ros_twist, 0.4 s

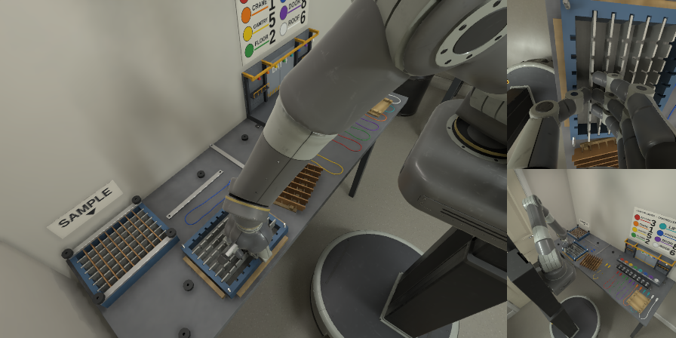R 402 359 851, 11 -2 -99, 99 -6 12, 0, tips 0 -12 175, 30 10 178, 0 9 178, -30 10 178. Base. Camera 165 565 1556, 43 -47 -77, -79 -61 -7

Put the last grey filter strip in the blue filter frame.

twist: {linear: {x: 0.000, y: 0.000, z: 0.000}, angular: {x: 0.00, y: 0.00, z: 0.00}}
gripper: {position: 0.007}
thumb: {thumb_x: 0.000, thumb_y: -0.019, thumb_z: 0.003}
index: {index_x: 0.000, index_y: 0.019, index_z: 0.003}
middle: {middle_x: 0.000, middle_y: 0.020, middle_z: 0.002}
ring: {ring_x: 0.000, ring_y: 0.018, ring_z: 0.002}
cmd_vel: {linear: {x: 0.000, y: 0.000}, angular: {z: 0.000}}
